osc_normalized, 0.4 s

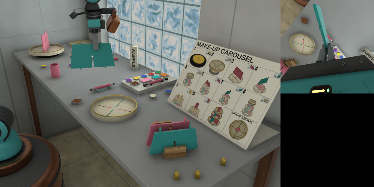R 398 -333 208, 0 -1 -100, 73 68 -1, 5. Base. Camera -443 -1094 516, 76 48 -43, 54 -84 0

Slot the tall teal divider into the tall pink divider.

[0.254, 0.674, 0.078, -0.005, -0.004, -0.014, 1.00, 0.000, 0.000, 0.000]
